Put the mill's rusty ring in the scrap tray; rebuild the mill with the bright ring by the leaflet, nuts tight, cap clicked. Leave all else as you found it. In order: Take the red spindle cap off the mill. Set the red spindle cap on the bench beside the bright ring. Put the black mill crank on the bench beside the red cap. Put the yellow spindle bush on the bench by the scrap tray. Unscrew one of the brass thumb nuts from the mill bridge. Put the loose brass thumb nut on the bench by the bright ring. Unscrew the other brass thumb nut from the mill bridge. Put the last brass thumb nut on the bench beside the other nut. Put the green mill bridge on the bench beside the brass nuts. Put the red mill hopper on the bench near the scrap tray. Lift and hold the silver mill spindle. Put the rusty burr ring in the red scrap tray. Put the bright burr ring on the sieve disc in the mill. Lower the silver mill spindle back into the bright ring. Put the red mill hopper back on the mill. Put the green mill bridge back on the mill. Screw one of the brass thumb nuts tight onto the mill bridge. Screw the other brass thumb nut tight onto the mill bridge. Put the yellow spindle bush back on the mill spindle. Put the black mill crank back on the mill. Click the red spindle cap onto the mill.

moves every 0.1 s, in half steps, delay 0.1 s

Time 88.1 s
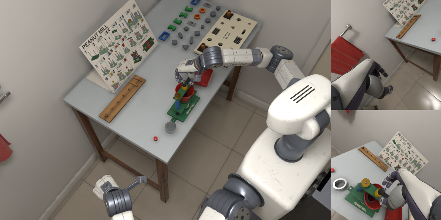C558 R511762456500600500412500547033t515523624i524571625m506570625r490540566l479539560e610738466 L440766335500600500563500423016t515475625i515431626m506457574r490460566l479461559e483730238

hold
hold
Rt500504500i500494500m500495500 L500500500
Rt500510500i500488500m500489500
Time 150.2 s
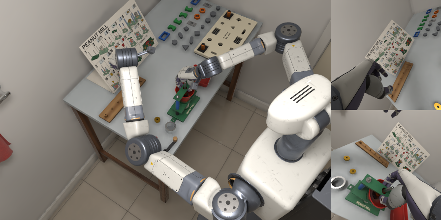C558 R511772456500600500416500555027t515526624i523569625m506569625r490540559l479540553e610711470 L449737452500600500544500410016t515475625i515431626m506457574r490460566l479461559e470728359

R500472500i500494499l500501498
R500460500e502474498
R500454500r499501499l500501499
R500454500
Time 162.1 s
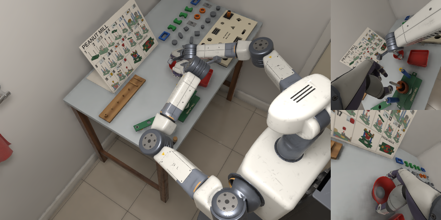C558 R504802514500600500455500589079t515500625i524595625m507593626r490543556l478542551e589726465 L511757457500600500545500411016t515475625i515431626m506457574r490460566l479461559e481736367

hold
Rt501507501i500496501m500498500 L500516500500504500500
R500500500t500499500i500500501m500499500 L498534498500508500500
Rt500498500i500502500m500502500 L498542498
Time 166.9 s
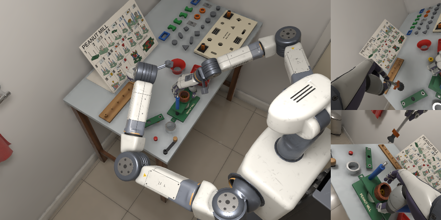C558 R511788456500600500401500514067t515506624i524588625m506588625r490540566l479539560e613716470 L465744442500600500544500410000t515463624i516445625m507455563r490457556l478458551e462731345

Rt500512500i500489500m500488500
Rt500501500i500500499m499500500l500500499
Rt500505499i500499499m500499499r500500498l500500498
Rt501511499i499497500m500497499r500500497l501500497
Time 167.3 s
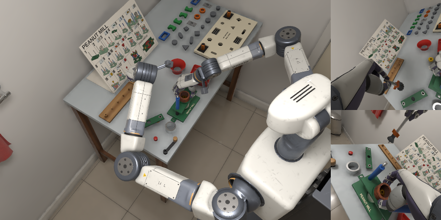C558 R511788456500600500401500514049t515515625i524578625m506579625r490540566l478539559e613716469 L465745442500600500544500410000t515463624i516445625m507455563r490457556l478458551e462731345

Rt501510499i499495500m500495499r500500497
Rt501512499i499492500m500492499r500500497l501501497
Rt501512498r500500497
Ri500492499r500500497l500500498
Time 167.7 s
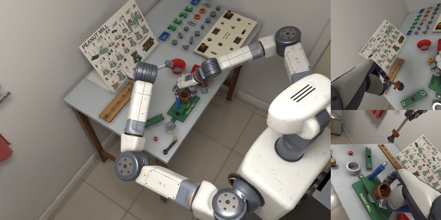C558 R511788456500600500401500514046t515517624i523578626m506578625r490540562l479540556e613716470 L465745442500600500544500410000t515463624i516445625m507455563r490457556l478458551e462731345

Rr500500497l500500498
Rl500500498
Rt501513498r500501497l500501498
hold
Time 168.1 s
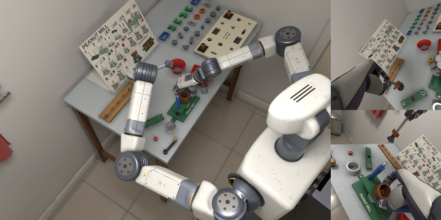C558 R511788456500600500401500514046t515516624i524577625m506577625r490540559l479540553e613716470 L465745442500600500544500410000t515463624i516445625m507455563r490457556l478458551e462731345

hold
Rr499501499l500501499
hold
hold
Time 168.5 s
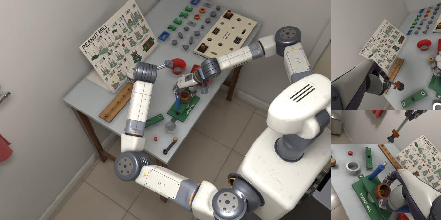C558 R511788456500600500401500514046t515516624i524577625m506577625r490541557l478541552e613716470 L465745442500600500544500410000t515463624i516445625m507455563r490457556l478458551e462731345

R500482500r500502499l500500499
R500462500
R500434502
R504414503
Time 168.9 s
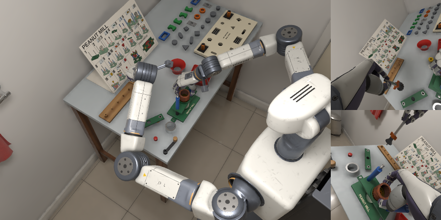C558 R511783456500600500401500515046t515516624i524577625m506577625r490543556l478542551e614714470 L465745442500600500544500410000t515463624i516445625m507455563r490457556l478458551e462731345

R506398509
R510390519
R518394532e526458495
R527400548e536460493
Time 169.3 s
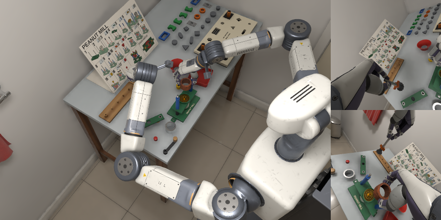C558 R513762459500600500401500514046t515516624i524577625m506577625r490543556l478542551e618707469 L465745442500600500544500410000t515463624i516445625m507455563r490457556l478458551e462731345

R535418567
R542440580
R548476592
R551508597
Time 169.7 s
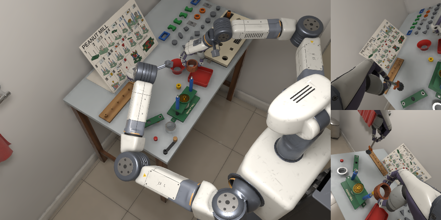C558 R520747473499600500401499514046t515516624i524577625m506577625r490543556l478542551e626702468 L465744442500600500544500410000t515463624i516445625m507455563r490457556l478458551e462731345

R549542590e531522496
R542562580e523520497
R535582567
R529592555
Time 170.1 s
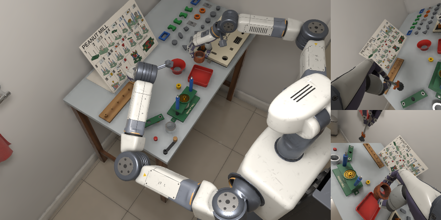C558 R530757492500600500401500514046t515516624i524577625m506577625r490543556l478542551e632706467 L465745442500600500544500410000t515463624i516445625m507455563r490457556l478458551e462730345

R524600544
R519604535
R514604523
R509594514e487532501
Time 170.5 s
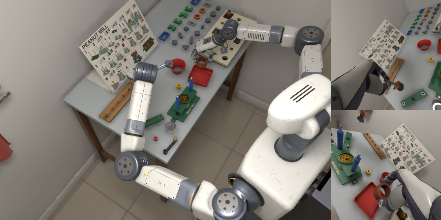C558 R534778500500600500401500514046t515516624i524577625m506577625r490543556l478542551e633714467 L465745442500600500544500410000t515463624i516445625m507455563r490457556l478458551e462731345

R505568507e485520503
R502542500
R500522498
R500512500
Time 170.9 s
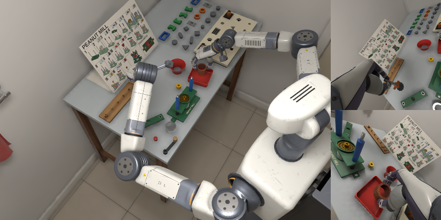C558 R535791502500600500401500514046t515516624i524577625m506577625r490543556l478542551e630719468 L464745442500600500544500410000t515463624i516445625m507455563r490457556l478458551e462731345

R500510500
R500510500
R500506500
hold
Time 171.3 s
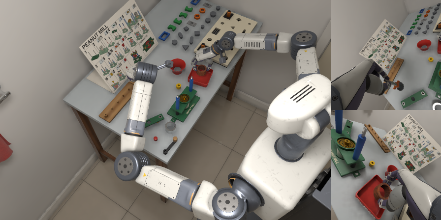C558 R535794502500600500401500514046t515516624i524577625m506577625r490543556l478542551e630720468 L465745442500600500544500410000t515463624i516445625m507455563r490457556l478458551e462731345

hold
R500498498
hold
hold
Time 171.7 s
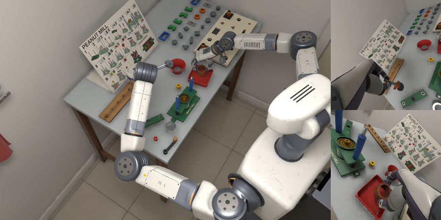C558 R535794502500600500401500514046t515516624i524577625m506577625r490543556l478542551e630720468 L465745442500600500544500410000t515463624i516445625m507455563r490457556l478458551e462731345

hold
R501512496
R499528494
R499538494
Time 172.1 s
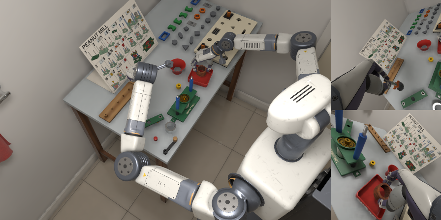C558 R535796501500600500401500514046t515516624i524577625m506577625r490543556l478542551e630721468 L465745442500600500544500410000t515463624i516445625m507455563r490457556l478458551e462731345

R498536498 Lt503487496
R500530500
R500520500
R502510498
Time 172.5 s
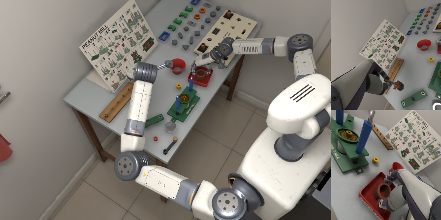C558 R535803501500600500401500514046t515516624i524577625m506577625r490543556l478542551e628724467 L465745442500600500544500410000t516463624i516445625m507455563r490457556l478458551e462731345

hold
hold
hold
hold
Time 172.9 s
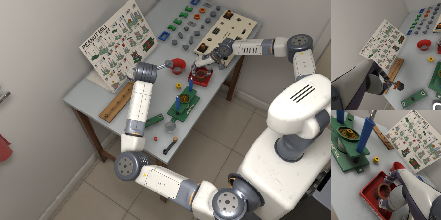C558 R535804501500600500401500514046t515516624i524577625m506577625r490543556l478542551e628725467 L465745442500600500544500410000t516463624i516445625m507455563r490457556l478458551e462731345

hold
hold
Ri498494499
Rt500506499i499497499m500497499
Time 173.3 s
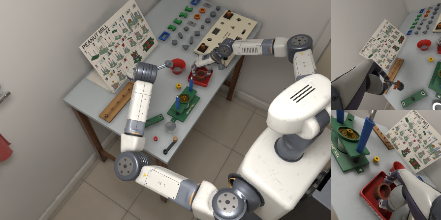C558 R535804501500600500401500514046t515516624i524577625m506577625r490543556l478542551e628725467 L465745442500600500544500410000t516463624i516445625m507455563r490457556l478458551e462731345

Rt500499500i501500500m500501500
R500498500t500498500i501502500m500502500
R500494500t500496500i500504500m500504500
R500472500t500493500i500508500m500508500r500498502l500499502
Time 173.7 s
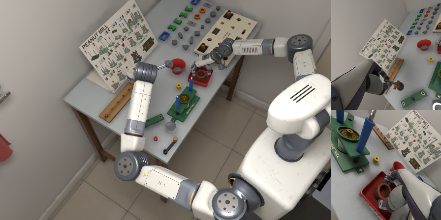C558 R535804501500600500401500514050t515514624i524579625m506579625r490543556l478542551e628725467 L465745442500600500544500410000t516463624i516445625m507455563r490457556l478458551e462731345

R498446498t500498500i500503500m500502500r500498504l500499504e510470502
R493416486t500494500i500506500m500506500l501497504
R485402472r500499506l501499505
R477400454
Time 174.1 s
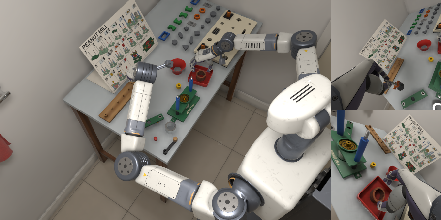C558 R534791499500600500401500514063t515508624i524586625m506586625r490541560l478539555e630720468 L465745442500600500544500410000t516463624i516445625m507455563r490457556l478458551e462731345

R470410440r500500504l501500503
R462422427r500500502
R456432419r500500502l500500502e485468503
R451444412l500500501e474470505
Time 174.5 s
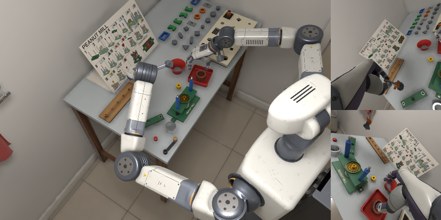C558 R528773486500600500401500515068t515505624i524588625m506588625r490540565l479539559e632713468 L465745442500600500544500410000t516463624i516445625m507455563r490457556l478458551e462731345

R450456408e466470505
R449468401
R447476401
R447488401 Lt501487495
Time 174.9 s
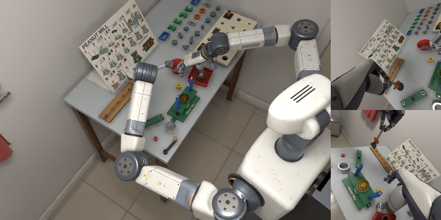C558 R517764467500600500401500514068t515505624i524588625m506588625r490540566l479539559e624707469 L465745442500600500544500410000t516463624i516445625m507455563r490457556l478458551e462731345

R448498399
R448512399e424496500
R447526401e419502497
R450542406e414512492
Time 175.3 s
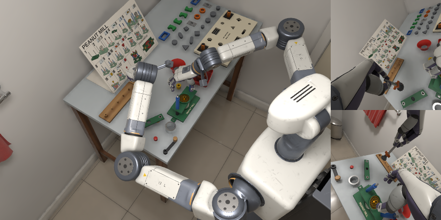C558 R506765446500600500401500514068t515505624i524588625m506588625r490540566l479539559e611705469 L465744442499600500544500410000t515463624i516445625m507455563r490457556l478458551e462730345

R453556414
R461572424
R468586436
R477596454
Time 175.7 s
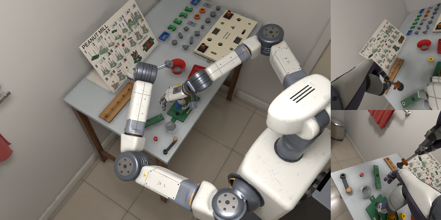C558 R497777429500600500401500514068t515505624i524588625m506588625r490540566l479539559e593710467 L465745442500600500544500410000t515463624i516445625m507455563r490457556l478458551e462731345

R484592470e466554487
R491572484
R497544493
R500526498
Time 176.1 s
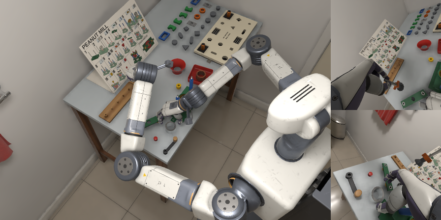C558 R494794423500600500401500514068t515505624i524588625m506588625r490540566l479539559e585721464 L465745442500600500544500410000t515463624i516445625m507455563r490457556l478458551e462730345

R500516500
R500514500
R500512500
hold
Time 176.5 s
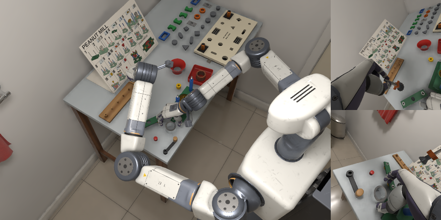C558 R494798423500600500401500514068t515505624i524588625m506588625r490540566l479539559e585725464 L465745442500600500544500410000t515463624i516445625m507455563r490457556l478458551e462731345

R500502500
hold
hold
hold
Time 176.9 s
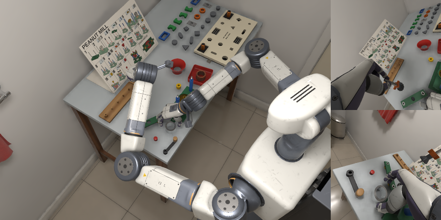C558 R494799423500600500401500514068t515505624i524588625m506588625r490540566l479539559e585725464 L465745442500600500544500410000t515463624i516445625m507455563r490457556l478458551e462731345

R502514500
R502526500
R502532500
R502526500
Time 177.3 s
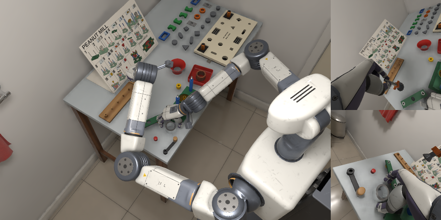C558 R494802423500600500401500514068t515505624i524588625m506588625r490540566l479539559e585727463 L465745442500600500544500410000t515463624i516445625m507455563r490457556l478458551e462731345

hold
R500504500
hold
Rt500512500i499488500m500488500
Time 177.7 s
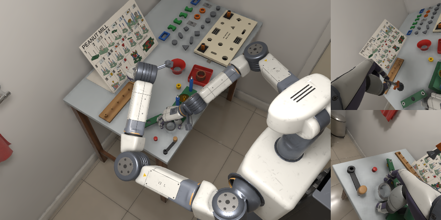C558 R494805423500600500401500514068t515505624i524588625m506588625r490540566l479539559e585729463 L465744442500600500544500410000t515463624i516445625m507455563r490457556l478458551e462731345

hold
Rt500511500i500488500m500488500
Rt500503500i500495500m500498500
Ri500499500
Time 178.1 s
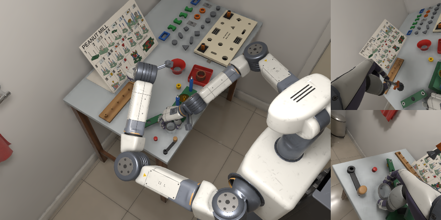C558 R494805423500600500401500514048t515514625i524576626m506577626r490540566l479539559e585729463 L465745442500600500544500410000t515463624i516445625m507455563r490457556l478458551e462731345

R502500500t501508499i499498500m500497499r500500498l500500498
Rt501513498i499495499m500494498r500500497l501500497
Rr500500497
Rt501513498i500492499m500491498r500500497l501501497
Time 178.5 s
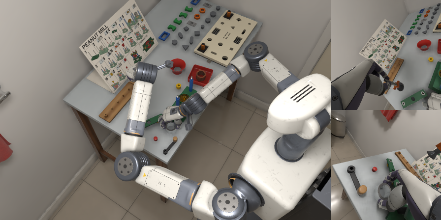C558 R494805423500600500401500514046t515516624i523577626m506577625r490540563l479539557e585729463 L465745442500600500544500410000t515463624i516445625m507455563r490457556l478458551e462731345

Rr500500497
Rr500500497l500500498
Rt501514498m500493499r500500497l500500498
hold
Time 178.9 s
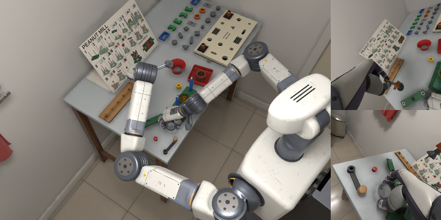C558 R494805423500600500401500514046t515515624i524576626m507576625r490540560l479540554e585729463 L465745442500600500544500410000t515463624i516445625m507455563r490457556l478458551e462731345

R500496500i499493499r500501498l500501498
R500478500
R500452500e501468506
R500422502r500501498l500501499e506446511
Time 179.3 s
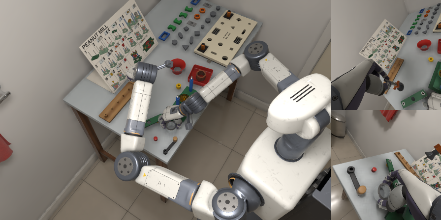C558 R494802423500600500401500515046t515515624i524576626m507577626r490541558l478541552e585729463 L464745442500600500544500410000t515463624i516445625m507455563r490457556l478458551e462731345

R503402505e510434512
R506392509e516430512
R509390514r499501499
R512392521
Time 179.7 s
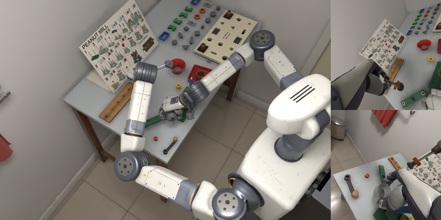C558 R495782425500600500401500515046t515515624i524576626m507577626r490542556l478542551e587716465 L465745442500600500544500410000t515463624i516445625m507455563r490457556l478458551e462731345

R515394528
R517400534e542442507
R522404543e548448506
R529412555e558460506
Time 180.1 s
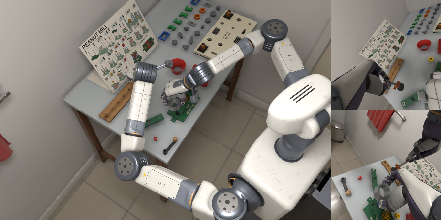C558 R498761431500600500401500514046t515515624i524576626m507577626r490542556l478542551e595704467 L465744442500600500544500410000t515463624i516445625m507455563r490457556l478458551e462731345

R536428565e562472505
R536460571e560490504
R536496571e556508506 Lt501488496i502513495
R532538562e546526506
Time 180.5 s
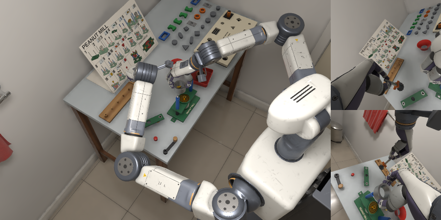C558 R505749444500600500401500514046t515515624i524576626m507577626r490543556l478542551e607698468 L465745442500600500544500410000t515463624i516445625m507455563r490457556l478458551e462731345

R526568552e536536505
R519592537e520544504
R513598525e514538503
R509606514
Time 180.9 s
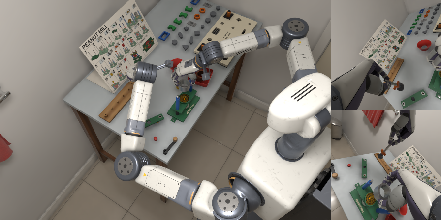C558 R510764454500600500401500514046t515515624i524576626m507577626r490543556l478542551e615705469 L465744442500600500544500410000t515463624i516445625m507455563r490457556l478458551e462730345

R505598507
R502576502
R502552500
R500524500
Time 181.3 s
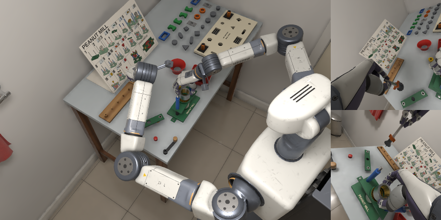C558 R511783456500600500401500514046t515515624i524576626m507577626r490543556l478542551e614714470 L465745442500600500544500410000t515463624i516445625m507455563r490457556l478458551e462731345

R500508498
hold
hold
hold
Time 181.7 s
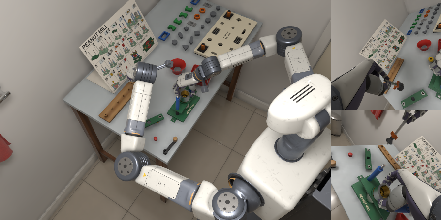C558 R511785456500600500401500514046t515515624i524576626m507577626r490543556l478542551e614716470 L465745442500600500544500410000t515463624i516445625m507455563r490457556l478458551e462731345

hold
hold
R498500500
R496504499
